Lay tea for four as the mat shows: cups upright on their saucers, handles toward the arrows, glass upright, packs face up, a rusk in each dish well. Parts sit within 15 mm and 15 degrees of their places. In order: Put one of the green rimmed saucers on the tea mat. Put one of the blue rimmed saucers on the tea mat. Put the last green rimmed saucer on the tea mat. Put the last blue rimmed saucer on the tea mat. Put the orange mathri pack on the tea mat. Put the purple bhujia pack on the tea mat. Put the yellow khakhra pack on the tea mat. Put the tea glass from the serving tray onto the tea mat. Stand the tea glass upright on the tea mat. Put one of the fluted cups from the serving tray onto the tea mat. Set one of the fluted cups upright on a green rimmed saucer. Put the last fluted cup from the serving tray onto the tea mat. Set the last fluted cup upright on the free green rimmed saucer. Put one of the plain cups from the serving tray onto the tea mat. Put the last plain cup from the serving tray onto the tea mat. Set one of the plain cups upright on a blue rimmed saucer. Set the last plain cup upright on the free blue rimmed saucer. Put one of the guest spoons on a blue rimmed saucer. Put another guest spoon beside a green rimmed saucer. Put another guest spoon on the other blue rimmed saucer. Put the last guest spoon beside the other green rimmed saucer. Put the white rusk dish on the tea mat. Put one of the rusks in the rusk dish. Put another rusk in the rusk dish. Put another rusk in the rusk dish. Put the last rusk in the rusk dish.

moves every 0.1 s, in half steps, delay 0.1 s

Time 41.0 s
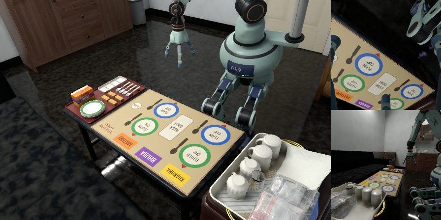C538 R508648545500600500584500446142t500418647i571541647m429541647e556513538

hold
B500499502
B499498507
B497495515
B496492522
B495490529
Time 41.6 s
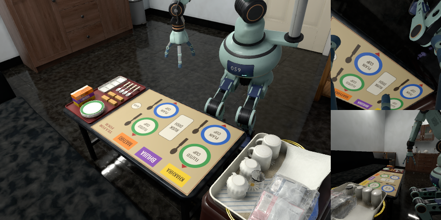C538 R507648544500600500586500449142t500418647i571541647m429541647e556513539

B494488536
B493485543
B492483549
B492481554
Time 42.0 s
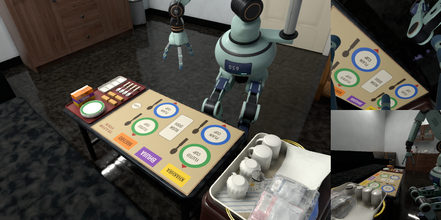C538 R506648539500600500592500461142t500418647i571541647m429541647e555513540

B491480559
B490478565
B489476569
B489474573
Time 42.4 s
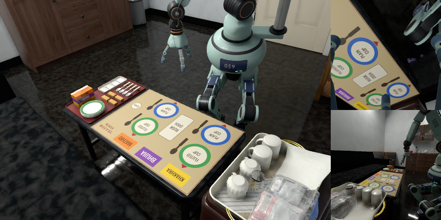C538 R505648530500600500598500480142t500418647i571541647m429541647e553513542

B489473575
B489473578
B488472581
B488472582
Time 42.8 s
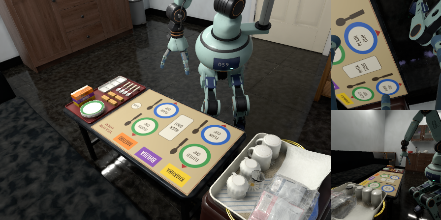C538 R506648522500600500600500500142t500418647i571541647m429541647e550513543

B488472582
B488471582
B488471582
B488472580
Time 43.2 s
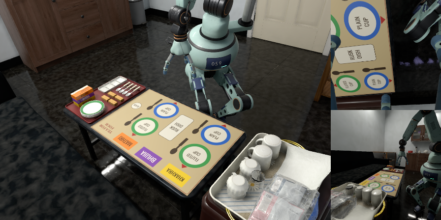C538 R510648511500600500596500529142t500418647i571541647m429541647e546513543

B488473578
B489474575
B489475572
B490476569
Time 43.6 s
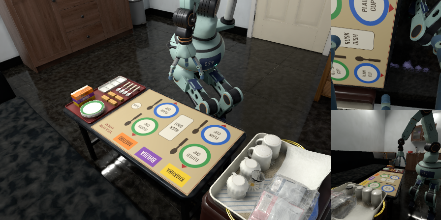C538 R515648503500600500587500550142t500418647i571541647m429541647e543513543

B490478564
B491480559
B492482554
B493484547
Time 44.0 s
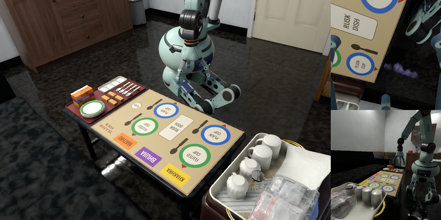C538 R520648498500600500577500564142t500418647i571541647m429541647e541513542

B493485541
B494488534
B495491528
B496493521
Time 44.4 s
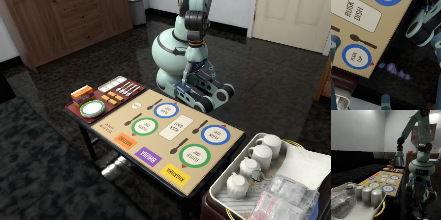C538 R524648495500600500569500573142t500418647i571541647m429541647e540513542

B498495514
B499498507
hold
hold
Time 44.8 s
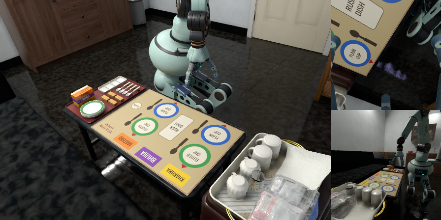C538 R526648494500600500566500575142t500418647i571541647m429541647e540513541

hold
hold
R500500498500502500500
R496500491498508498500
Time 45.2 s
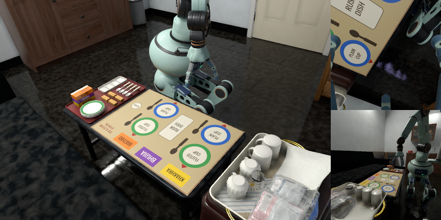C538 R526648494500600500567500575142t500418647i571541647m429541647e539513541

R492500479493518497500
R486502468489530496500
R477502455487544494500
R467498441482556493500
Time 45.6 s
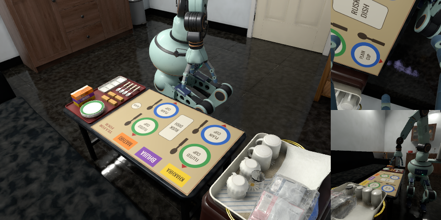C538 R521648485502600491585503553142t500418647i571541647m429541647e538514539

R453496432478566492500
R437494424476576490500
R417492418474588491500
R397488420470596489500
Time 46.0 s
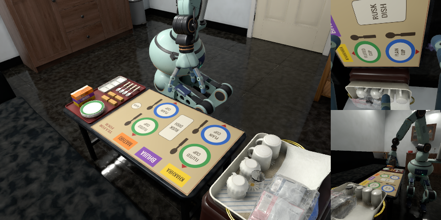C538 R505647468498596472600500493142t500418647i571541647m429541647e532516533

R374484424465606486500
R351478434463614485500
R330476451460622483500
R310474473458628483500
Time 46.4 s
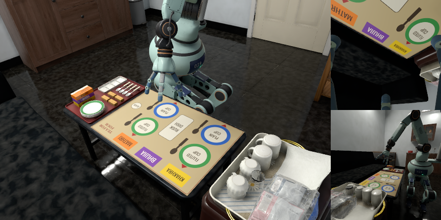C538 R476643456480588458566480428142t500418647i571541647m429541647e522520527

R298472497456630484500
R292466517453628490500
R292462539457624496500
R302466564459620498500
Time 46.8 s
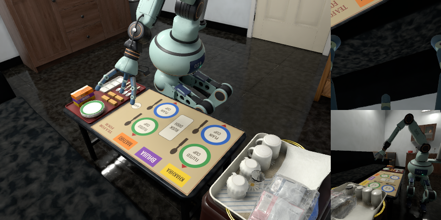C538 R430637460447578465480449416142t500418647i571541647m429541647e507525523

R321476589460620495500
R345490609462620491500
R374502619461618489500
R403512620463614487500
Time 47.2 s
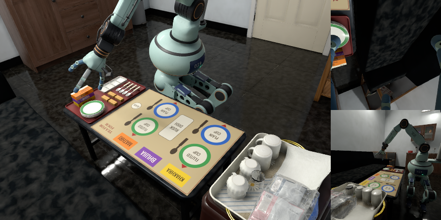C538 R393635487437577502423437492142t500418647i571541647m429541647e491531524

R431522611466606484500
R452528601466600480500
R471530583467592478500
R484530566467586476500
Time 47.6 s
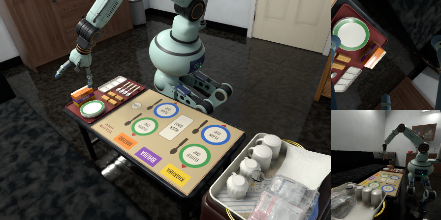C538 R385641508460589521436457563142t500418647i571541647m429541647e476536528

R493528548469576475500
R498522533471566477500
R500518520474558479500
R498512511474548480500
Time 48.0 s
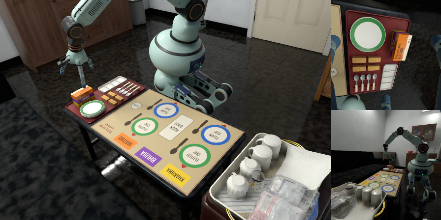C538 R385646514485598514470482594142t500418647i571541647m429541647e466541534

R499508506476542482500
R498504502481534483500
R498502498485524486500
R500500498488516490500
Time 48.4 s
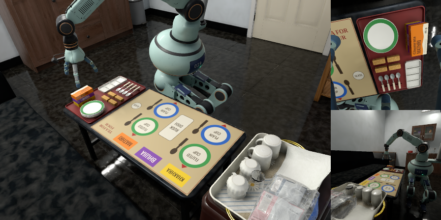C538 R385647514498600502492498600142t500418647i571541647m429541647e460544538

R500500500493510495500
hold
hold
R500480500t500502501i497498501m503498501
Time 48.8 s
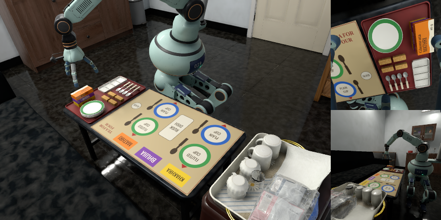C538 R385647514500600500495500600142t500418647i571541647m429541647e459544539

R500472500t500511504i485492505m515492505
R500518500t500504501i495497502m505497502
R500580500t500512503i484491504m516491504
R500612498t500497499i502501499m498501499
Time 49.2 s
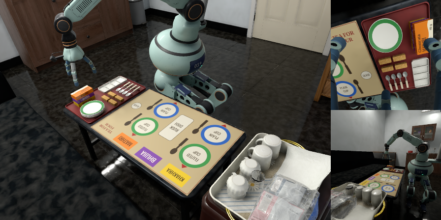C538 R385655514500600500495500600121t500428650i558534651m442534651e457547538

R500616498t500507501i490494501m510494501
R500610500500500500500t500496498i505503498m495503498
R500598500t500506500i494496500m506496500
R500574500t500493497i511506496m489506496
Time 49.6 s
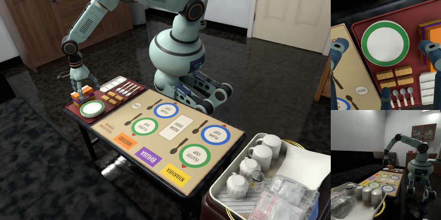C538 R385678514501600500495500600118t500429649i556533650m444533650e451560535

R500548500
R500524500i510506497m490506497
hold
R500500500
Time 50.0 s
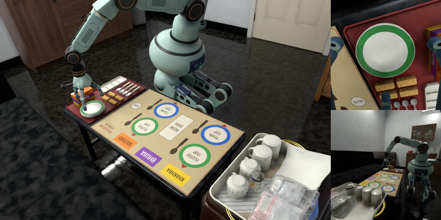C538 R385683514500600500495500600139t500422647i567539647m433539647e450565534

hold
R500504502
R502516502
R507532503
R507544503
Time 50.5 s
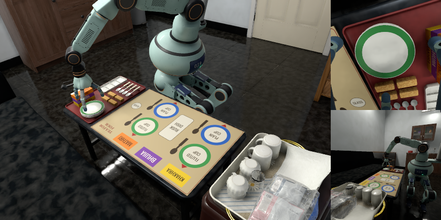C538 R386685514500600500495500600139t500422647i567539647m433539647e449567534

R506548501
R504540501
R500526500
R500514500
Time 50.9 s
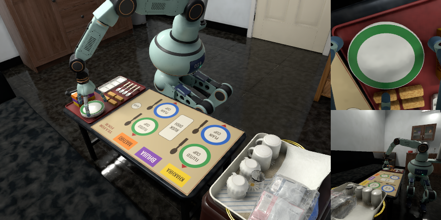C538 R387694515500600500495500600139t500422647i567539647m433539647e448573533

hold
hold
Rt500506500i496497500m504497500
Rt500513500i490494500m510494500
Rt500512500
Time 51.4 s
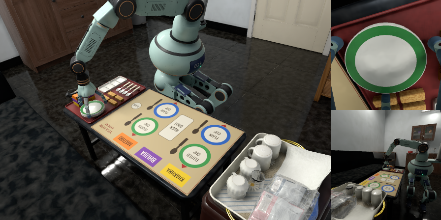C538 R387695515500600500495500600127t500429647i562536647m438536647e448573533

Rt500508500i491495500m509495500
Rt500497501i498499501m502499501
Rt500501502i494496502m507495502
Rt500506502i489494502m512493502
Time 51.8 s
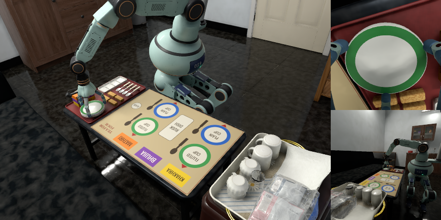C538 R387695515500600500495500600123t500429647i560534647m440534647e448573533

Rt500508502m512493502
Rt500507501
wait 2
R502476498i490494502
R509452492
R541454472
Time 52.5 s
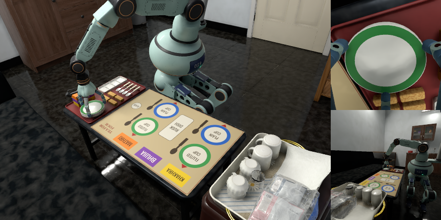C538 R387692514500600500495500600122t500430648i559533647m440534647e449568533

R578472449
R598488435
R605498431
R607500429m510493502
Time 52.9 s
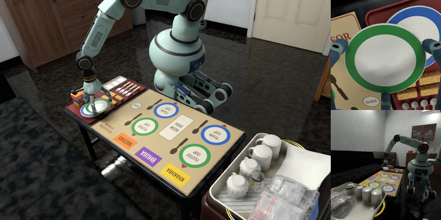C538 R407687501499600500495500600122t500430647i559533648m440534647e462559523

R607500429
R605502429
R606502427
R608500427
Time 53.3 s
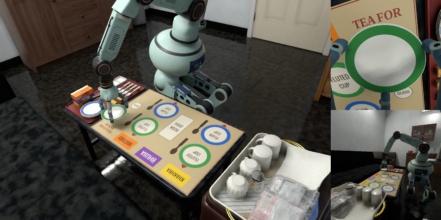C538 R431687485499600501495499600122t500429647i559533648m440533647e477555512

R607500431
R605500429
R606500427
R607500429
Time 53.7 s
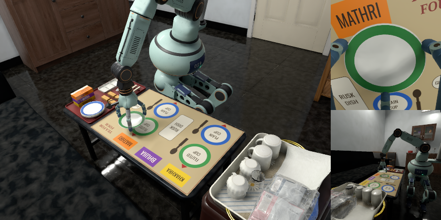C538 R454687469499600501495499600122t500429647i559533648m440533647e493554504

R607500429498500498500
R607500429
R605502429m511492502
R605502429500500498500
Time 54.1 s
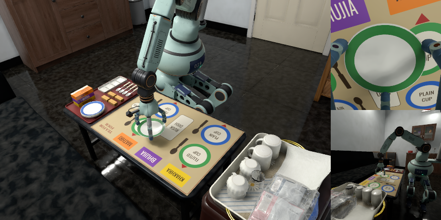C538 R475687455499600500495500600122t500429647i559533648m440533647e508557499

R607500429
R607500429
R607500429
R601500432
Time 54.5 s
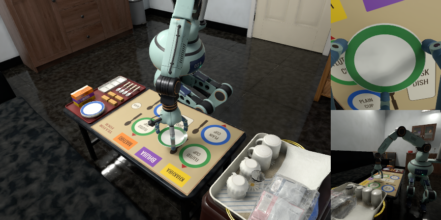C538 R499688440499600501495499600122t500429647i559533648m440533647e521562495

R590504440
R560518460
R531528480i491494501
R511520492
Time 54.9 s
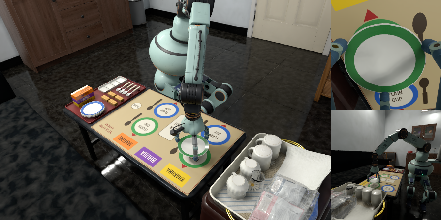C538 R515691429499600501495499600122t500429647i559533648m440533647e528571493

R502506498
hold
R498498500500500498500
hold
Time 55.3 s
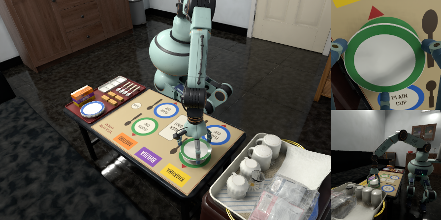C538 R516692428500600500495500600122t500429647i559532648m440533647e528572492

hold
R500514502
R498530502
R498530500
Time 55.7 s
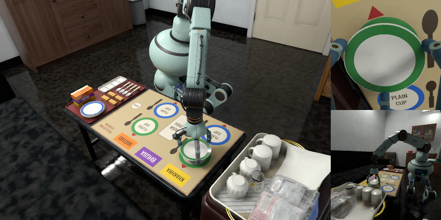C538 R516694428500600500495500600122t500429647i559532648m440533647e527574492

R500522500
R500512500
hold
hold
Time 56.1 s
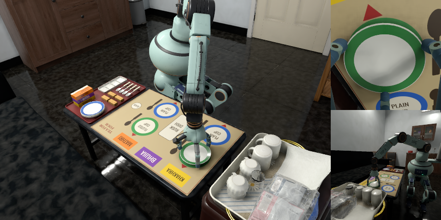C538 R516699428500600500495500600122t500429647i559532648m440533647e527576491

hold
Rt500504501i496497501m505496501
Rt500499500i500500501m500500501
R500500500t500498500i502501500m498501500
Rt500496500i503502500m497502500
Rt500493500i506504500m494504500
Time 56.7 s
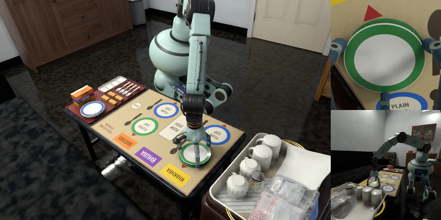C538 R516699428500600500495500600126t500427647i561533648m438534648e527576491

Rt500495499i506505499m495505499
Rt500498499
R500496500
R496476503t500501500
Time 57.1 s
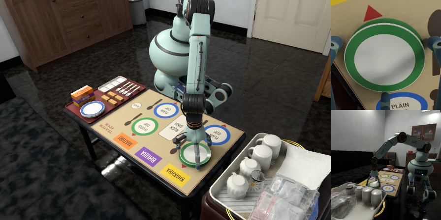C538 R516698428500600500495500600139t500421646i567538647m433538647e527576491

R487456508i501501500
R457460531
R424476551
R404486563
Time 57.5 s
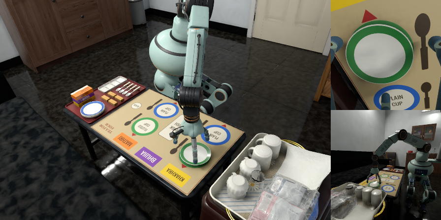C538 R506691435501600500495500600140t500422646i568539647m433539647e523566494

R397492568
R395496571
R395496571
R395496571
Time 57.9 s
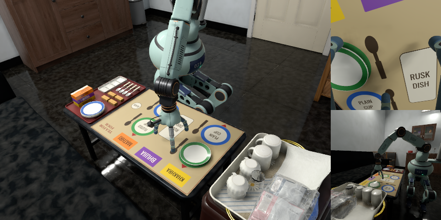C538 R486689448501600500495500600140t500422646i568539647m433539647e511559498

R395496569
R395496569500500502500
R395494569
R395494571502500502500
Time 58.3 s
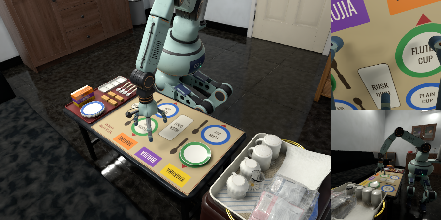C538 R463688463501600499495501600140t500422647i568539647m433539647e496555503

R397496570
R395496571
R397496568500500502500
R395496569
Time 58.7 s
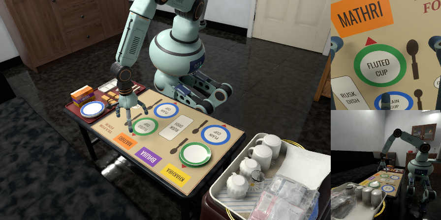C538 R437687481501600500495500600140t500422647i568539647m433539647e481555510

R397496568
R395496571
R395496571
R397494568
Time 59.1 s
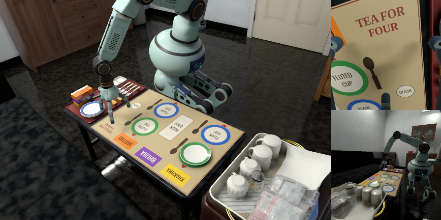C538 R417686494501600500495500600140t500422647i568539647m433539647e466557520

R397494568
R400496566
R413496559
R433496545
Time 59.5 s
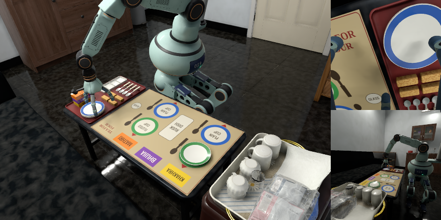C538 R393685510501600500495500600140t500422647i568539647m433539647e453563531

R455498529
R478500514
R495500505500500502500
hold
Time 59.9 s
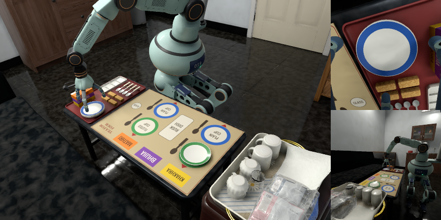C538 R387685515500600500495500600140t500422647i568539647m433539647e450565534

hold
R500528498
R500554498
R500556500
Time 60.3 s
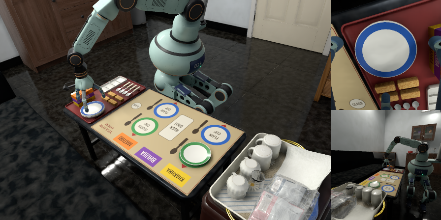C538 R386690514500600500495500600140t500422647i568539647m433539647e449569533

R500544500
R500526500
hold
hold
